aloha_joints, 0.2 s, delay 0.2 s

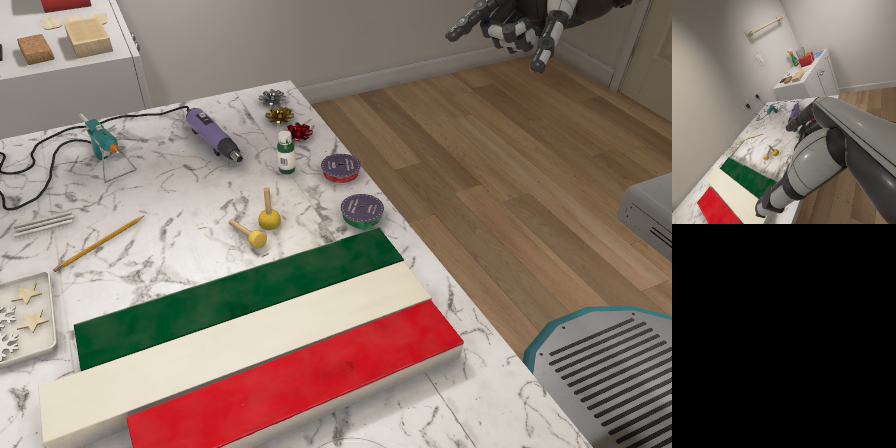R joints -36 -26 146 88 32 -44, 326 411 332, -26 85 -46, 96 27 -4, 95, tips 21 -14 176, 22 142 178, 9 62 106, -14 57 94, -30 56 86. Torso joints 427. Camera -333 972 702, 68 -31 -66, -41 -91 0
[-0.620, -0.462, 2.552, 1.534, 0.565, -0.761, 0.69, 0.021, -0.014, 0.176, 0.022, 0.142, 0.178, 0.009, 0.062, 0.106, -0.014, 0.057, 0.094, -0.030, 0.056, 0.086, 0.427]

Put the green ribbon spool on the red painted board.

[-0.728, -0.281, 2.429, 1.284, 0.346, -0.419, 0.54, 0.022, 0.001, 0.177, 0.022, 0.130, 0.178, 0.009, 0.062, 0.106, -0.014, 0.057, 0.094, -0.030, 0.056, 0.085, 0.427]
